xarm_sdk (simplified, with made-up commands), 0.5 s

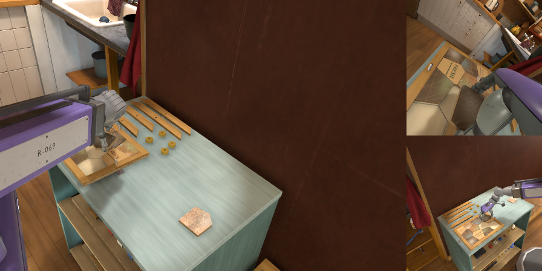R 387 475 80, 0 7 -100, 1 100 7, 78, tips 15 -2 122, 24 89 123, 7 92 123, -8 30 71, -18 31 63. Base. Camera 215 -376 719, 46 67 -58, 86 -50 10
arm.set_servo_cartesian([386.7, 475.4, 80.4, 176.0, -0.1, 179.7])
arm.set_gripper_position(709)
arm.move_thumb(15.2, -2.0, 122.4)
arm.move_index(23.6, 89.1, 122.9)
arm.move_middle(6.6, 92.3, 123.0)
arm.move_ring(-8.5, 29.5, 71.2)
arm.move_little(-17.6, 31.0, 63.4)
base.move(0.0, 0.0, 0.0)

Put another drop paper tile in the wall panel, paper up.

arm.set_servo_cartesian([371.4, 504.5, 65.6, 174.7, 0.2, 166.6])
arm.set_gripper_position(575)
arm.move_thumb(15.3, 3.3, 123.0)
arm.move_index(23.4, 86.1, 123.6)
arm.move_middle(6.5, 91.1, 123.0)
arm.move_ring(-8.6, 29.3, 69.5)
arm.move_little(-17.1, 30.8, 64.7)
base.move(-0.1, 0.0, 0.0)
